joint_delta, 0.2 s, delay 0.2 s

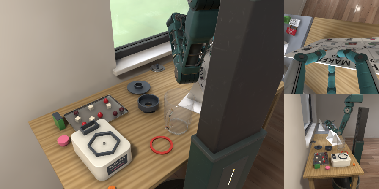R joints 20 11 117 -74 -92 -143, 324 -297 262, -28 -55 -79, -3 82 -57, 36, tips 0 -26 153, 23 13 152, -23 13 153. Torso joints 825. Base. Camera -451 487 742, 72 -36 -59, -46 -89 -2

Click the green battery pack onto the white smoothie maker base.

R472554512481463441501t500501500i500500500m500500500 B500500500
